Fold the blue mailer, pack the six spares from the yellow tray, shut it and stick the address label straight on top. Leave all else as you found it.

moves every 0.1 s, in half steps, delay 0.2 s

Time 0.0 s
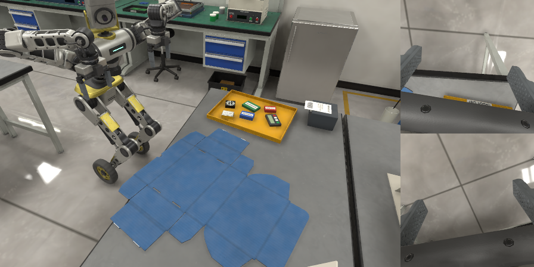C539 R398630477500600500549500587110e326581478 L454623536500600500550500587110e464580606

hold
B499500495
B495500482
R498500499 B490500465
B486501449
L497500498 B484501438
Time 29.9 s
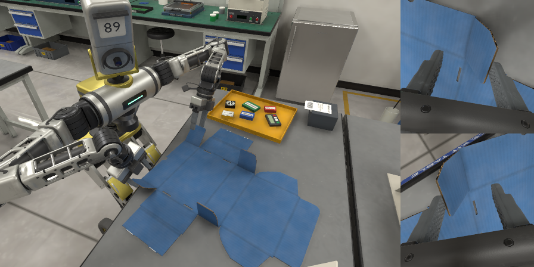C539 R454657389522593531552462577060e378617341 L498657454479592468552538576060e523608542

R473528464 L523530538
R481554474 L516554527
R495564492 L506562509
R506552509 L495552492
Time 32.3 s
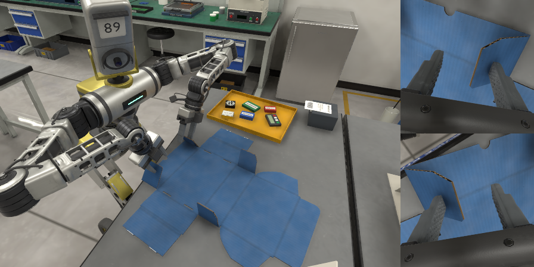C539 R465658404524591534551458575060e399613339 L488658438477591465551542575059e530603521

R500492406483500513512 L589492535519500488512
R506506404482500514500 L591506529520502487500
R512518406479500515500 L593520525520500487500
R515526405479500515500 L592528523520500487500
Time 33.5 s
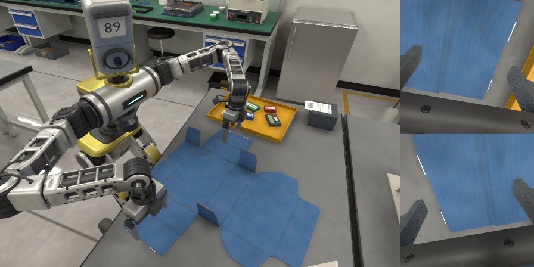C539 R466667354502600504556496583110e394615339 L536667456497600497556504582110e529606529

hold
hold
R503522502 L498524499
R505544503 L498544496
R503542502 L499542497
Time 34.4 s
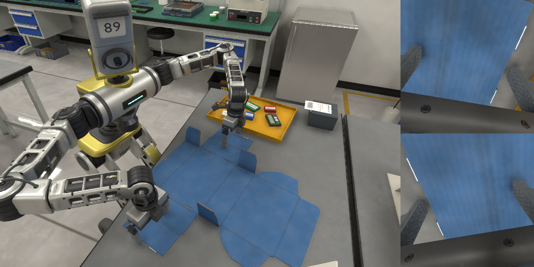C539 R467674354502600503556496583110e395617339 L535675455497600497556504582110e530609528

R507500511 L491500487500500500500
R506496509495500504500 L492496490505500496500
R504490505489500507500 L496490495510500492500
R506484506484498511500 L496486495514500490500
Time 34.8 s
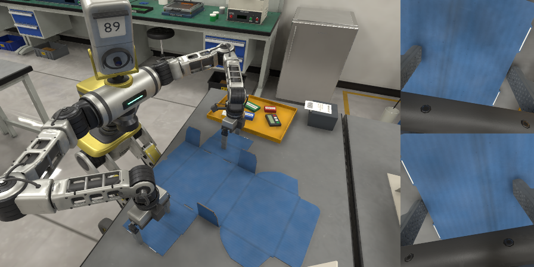C539 R467675355502600503556497583110e396617339 L534675454498600498556503583110e530609526

R506484506481498512500 L495484492517500487500
R506482509477500514500 L495482490524500484500
R507480511476500516500e557474510 L493480489525500483500e502470433
R510484514479500515500 L491484487521500485500e500472441
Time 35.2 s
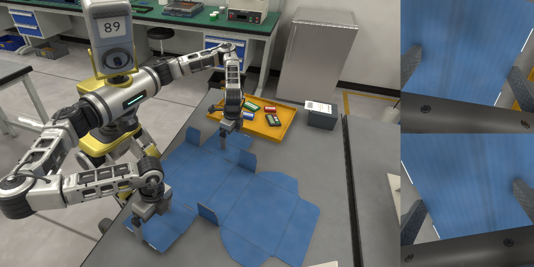C539 R468672355494599491556511582110e402615339 L534673454506599509555489582110e531605520

R510488514481498512500 L491486487516502489500e497478448
R508490514485498509500 L491490487515502491500
R509488515485500509500e543478515 L491488485515500491500
R515484521483500513500e553460524 L486484477517500487500
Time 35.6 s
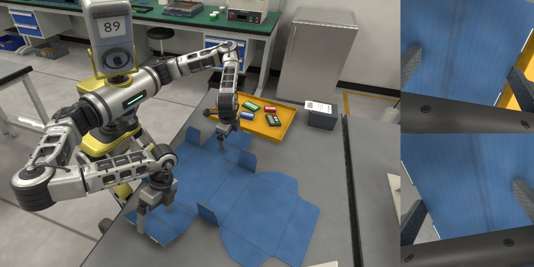C539 R469669357482595474553532578110e413610341 L533669452517595526553469579110e531600508

R517480525484500511500e556454531 L483480475515500488500
R506482506501498498500e501464510 L495482492498502499500
R488490481520498487500 L513490517480502513500
R478502467532500480500 L522502533470500521500
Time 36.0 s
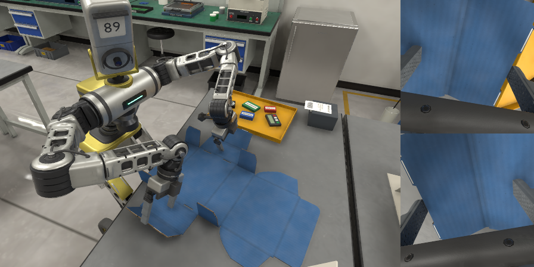C539 R471665360474589462550546573110e424604346 L531666449526589538549454574110e529597496

R479518470533500478500 L520516532466500524500
R487530480533500478500 L515528521467500522500
R492532490530500479500 L508532510468500520500
R498520496520500487500 L502522504481500512500
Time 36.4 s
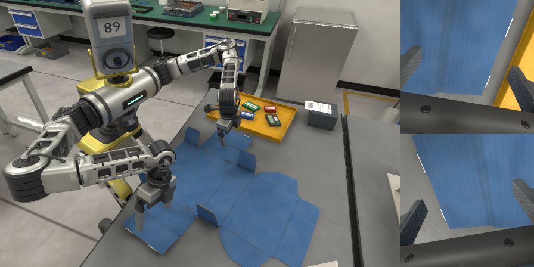C539 R468666355486597479554525580110e408605341 L534666454514597520555475580110e531600513

hold
L500500500499500502500
R500502500
hold
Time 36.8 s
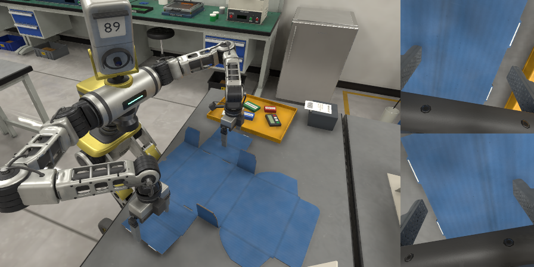C539 R467670354496600494556508583110e399610339 L535671455505600506556492582110e530605523

hold
hold
R501514498510500492500 L496514495490498505500
R502526497520500487500 L491526492481498512500
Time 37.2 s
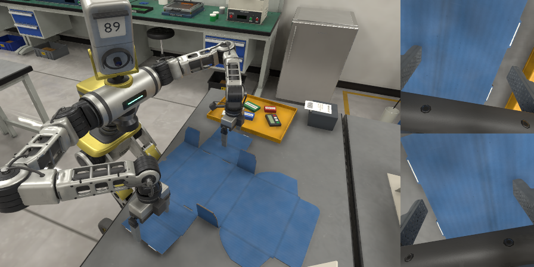C539 R467671354496600493556508583110e399610339 L535671455504600506556493583110e530606524

R503520499515500491500 L489522491486500510500
R507506507 L491508487
R506494509496500502500 L495494490504500498500
R505486508489500507500 L495484492510500492500
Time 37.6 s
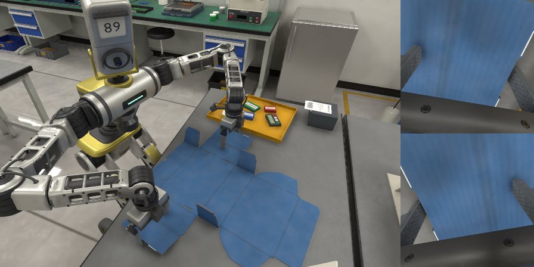C539 R467674354502600503556497583110e395613339 L533674454498600497556504583110e530609527

R507474511482500510500 L491474487516500489500e504468455
R512468519480500513500 L486468482520500487500
R520462532483498513500 L480462468517500487500
R529460544489498507500 L471460456511500493500
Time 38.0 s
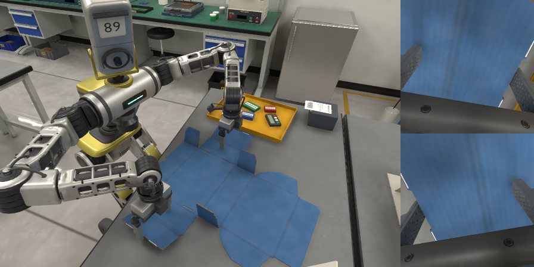C539 R468670355496600493556508583110e400611339 L532670452504600506555492583110e531605521

R539462558501500498500 L461462442499500502500
R544470568514500492500 L456468432487500509500
R546476569520500487500 L456478432480500513500e498492470
R542486564524500484500 L460486437476500516500
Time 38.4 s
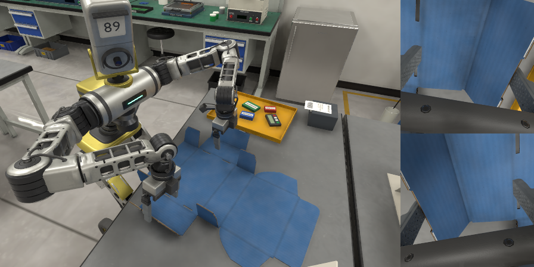C539 R475662365492599487555515582110e412605342 L526662442508599512555486583110e531599508

R536500556524500484500 L464500444474502515500
R531514548524500484500 L469512452473502516500
R524522537525498483500 L476522463475500517500
R515518521525500483480 L486520477475500517480
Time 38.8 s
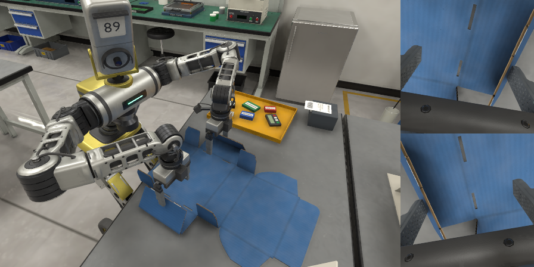C539 R483660378503600503556496583110e417605343 L518660430498600496556505583110e531599503

R491486487525500483500 L509486513476500516500
R467454451524500484500e411508484 L533452549476500516500
R449456423519500488500e399508488 L549456576481500512500
R447486419511500493500e413514495 L554488584490500508500
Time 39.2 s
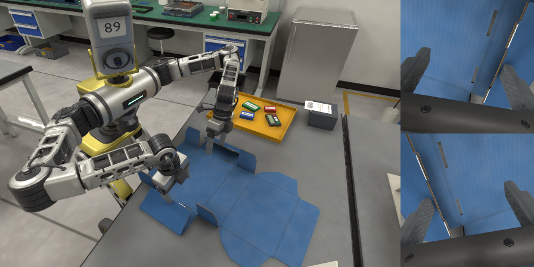C539 R484660378515597521554474580090e411611341 L517660429486597478554526580090e532605510

R462536443 L538536559
R484572473 L516572527
R499578497 L502578501500500500500e502522504
R505558510 L495558490
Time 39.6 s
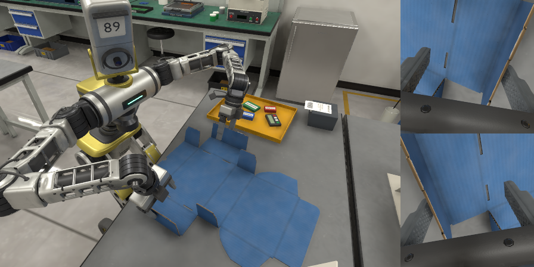C539 R474661365520594528552466578090e393614339 L526661443481594472552534578090e529610530

R508530514500500500500 L491530487
R507508511 L491508487
R506490509 L492492490
R506478506 L495478492
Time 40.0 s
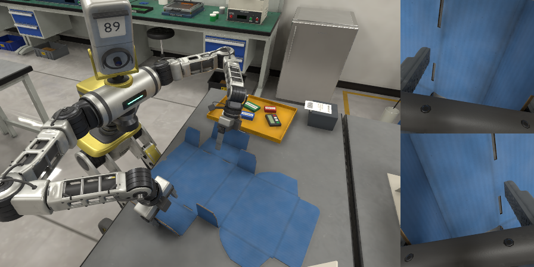C539 R475671366519594528552466578090e394618339 L525671441481594471552534578090e530614529

R506464509 L494464491
R507458511 L491458487
R513454517 L487454483
R517452525 L483452475
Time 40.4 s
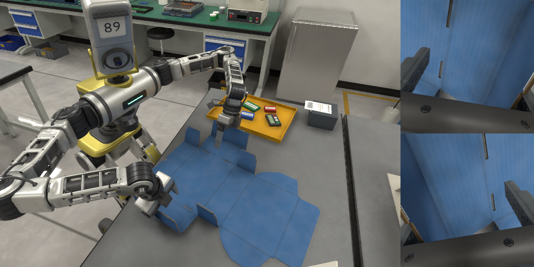C539 R476666367519594527553467578091e395616339 L524666440482594472552533578091e530612527

R523452535 L479452466
R527456543 L473454457e504470464
R532462551e545474507 L466460448
R536472556e549474509 L462472443
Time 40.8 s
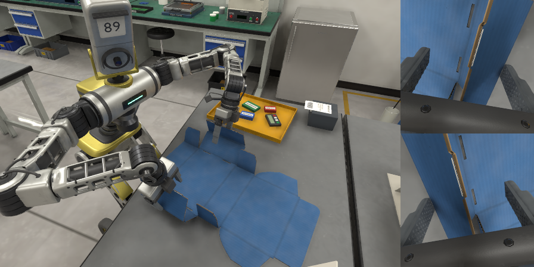C539 R480656372519595527553467578091e399613339 L521656435482594472552533579091e531608523

R538484559 L462484441
R534496552 L466496448
R503506507 L497506493
R468514454 L532516546
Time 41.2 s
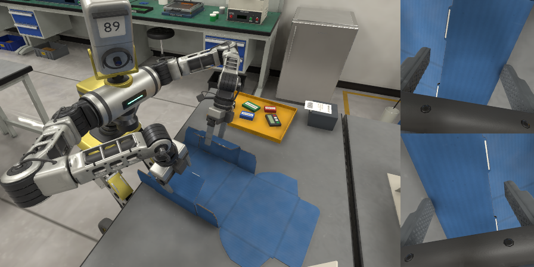C539 R487650383519594527552467579090e409608341 L514650424482594472552533579090e531602512

R447526422 L553528578
R447534422 L553534578
R466522448 L532522551
L512506519
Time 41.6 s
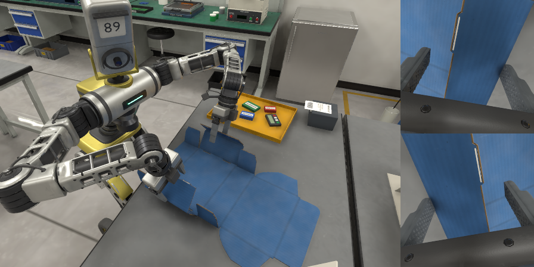C539 R480653373519594528552466578090e403610340 L520654434481594472552534578090e531605519

R499500497
hold
R496498502 L500492500501500498520
R482496510495500504500 L502458501505500496500e496472491
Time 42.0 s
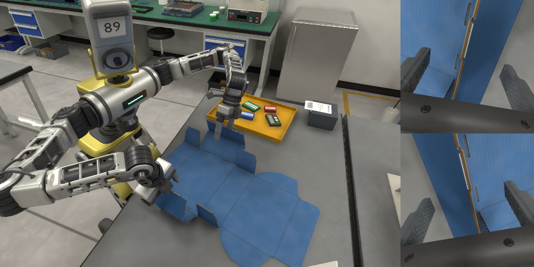C539 R477655369519594528552466578090e397613339 L523655438481594471552535578090e530608526

R466494521491500506500e486486503 L501420498510500495500e495452478
R457492527489500507500 L485412479511500493500e497444453
R457492527489500507500 L469428455511500493500
R457492527489500507500 L456460432511500493500
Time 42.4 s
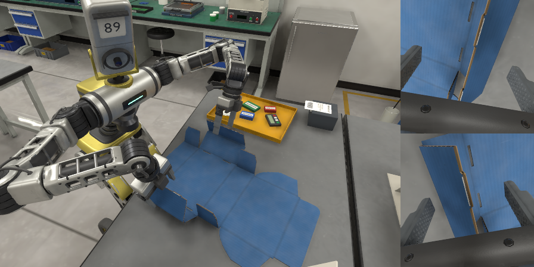C539 R473654372517596524553471580090e395612339 L523644438484596476553529580110e530603524

R457492527490500508500 L449486420511500493500
R460492527490500508500 L445506418511500493500
R460492527491500511500 L447520422510500492500e482476401
R461492528491500514500 L459552441510500492500e485492422
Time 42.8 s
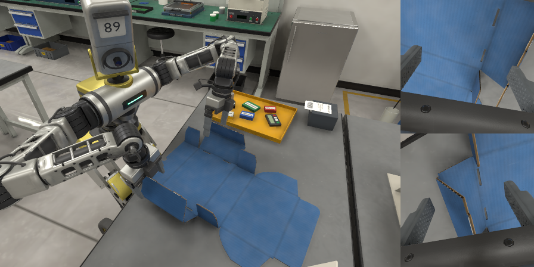C539 R463652378511598516555480581090e392609340 L513637423489598484554519582110e529594506

R463494529493498515460 L473580464510500492500
R465496530493498515460 L486600484510500495500
R466498531495500516460 L492604495510500495500
R468498532495500516460 L494604498510500492500e501532465
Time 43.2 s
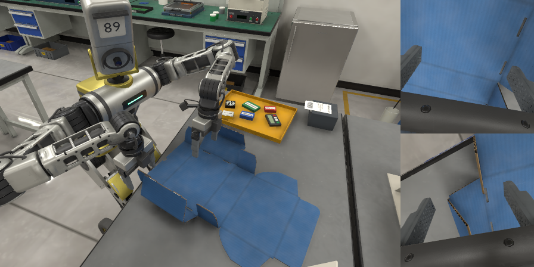C539 R455651384502600510555491583073e394607340 L505649412495600492555509583110e526592488

R469500535498498515460 L494600498510500492500e497530463
R468504539500498514481 L496576500
R473508542503500514500 L498550499
R476510546507500511500e523488505 L500530500
